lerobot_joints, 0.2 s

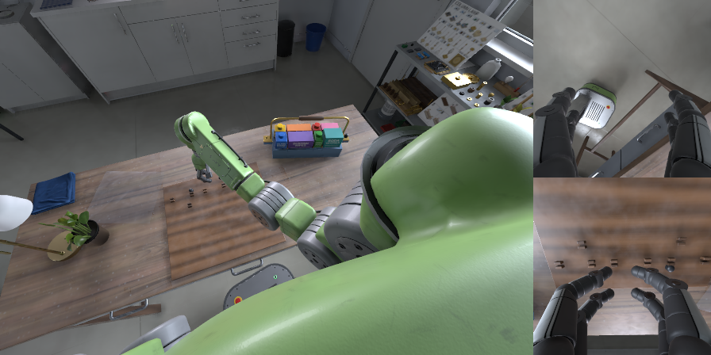R joints -17 9 43 57 126 140 65, 540 -57 110, 0 -1 -100, 21 98 -1, 26, tips 18 -21 147, 18 21 147, -18 21 147, -18 -20 146. L joints 93 -17 67 62 122 145 -123, 64 598 124, 0 0 -100, 89 45 0, 126, tips 18 74 147, 18 -74 147, -18 -74 147, -18 74 147. Torso joints 815. Base. Head -30 60. Camera 90 -31 784, 43 -25 -87, -50 -87 0
{"right_j1.pos": -17.1, "right_j2.pos": 8.8, "right_j3.pos": 42.6, "right_j4.pos": 57.3, "right_j5.pos": 125.5, "right_j6.pos": 140.0, "right_j7.pos": 64.9, "right_grip.pos": 21, "right_thumb_x.pos": 18.4, "right_thumb_y.pos": -21.0, "right_thumb_z.pos": 146.6, "right_index_x.pos": 18.4, "right_index_y.pos": 20.9, "right_index_z.pos": 146.7, "right_middle_x.pos": -18.4, "right_middle_y.pos": 21.0, "right_middle_z.pos": 146.6, "right_ring_x.pos": -18.4, "right_ring_y.pos": -20.1, "right_ring_z.pos": 146.2, "left_j1.pos": 92.6, "left_j2.pos": -17.2, "left_j3.pos": 66.8, "left_j4.pos": 61.7, "left_j5.pos": 122.4, "left_j6.pos": 144.9, "left_j7.pos": -123.5, "left_grip.pos": 100, "left_thumb_x.pos": 18.4, "left_thumb_y.pos": 74.0, "left_thumb_z.pos": 146.6, "left_index_x.pos": 18.4, "left_index_y.pos": -74.1, "left_index_z.pos": 146.5, "left_middle_x.pos": -18.4, "left_middle_y.pos": -74.1, "left_middle_z.pos": 146.5, "left_ring_x.pos": -18.4, "left_ring_y.pos": 74.1, "left_ring_z.pos": 146.5, "t1.pos": 814.5, "forward.pos": 0.0, "left.pos": 0.0, "turn_left.pos": 0.0, "pan.pos": -30.0, "tilt.pos": 60.0}

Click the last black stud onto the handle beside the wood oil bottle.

{"right_j1.pos": -22.1, "right_j2.pos": 16.9, "right_j3.pos": 32.5, "right_j4.pos": 55.7, "right_j5.pos": 131.0, "right_j6.pos": 132.8, "right_j7.pos": 78.6, "right_grip.pos": 20, "right_thumb_x.pos": 18.4, "right_thumb_y.pos": -21.1, "right_thumb_z.pos": 146.5, "right_index_x.pos": 18.4, "right_index_y.pos": 20.1, "right_index_z.pos": 146.6, "right_middle_x.pos": -18.4, "right_middle_y.pos": 20.3, "right_middle_z.pos": 146.5, "right_ring_x.pos": -18.4, "right_ring_y.pos": -20.6, "right_ring_z.pos": 146.1, "left_j1.pos": 92.6, "left_j2.pos": -17.2, "left_j3.pos": 66.9, "left_j4.pos": 61.7, "left_j5.pos": 122.4, "left_j6.pos": 144.9, "left_j7.pos": -123.5, "left_grip.pos": 100, "left_thumb_x.pos": 18.4, "left_thumb_y.pos": 74.0, "left_thumb_z.pos": 146.6, "left_index_x.pos": 18.4, "left_index_y.pos": -74.1, "left_index_z.pos": 146.5, "left_middle_x.pos": -18.4, "left_middle_y.pos": -74.1, "left_middle_z.pos": 146.5, "left_ring_x.pos": -18.4, "left_ring_y.pos": 74.1, "left_ring_z.pos": 146.5, "t1.pos": 814.5, "forward.pos": -0.2, "left.pos": 0.2, "turn_left.pos": 0.0, "pan.pos": -30.0, "tilt.pos": 59.9}
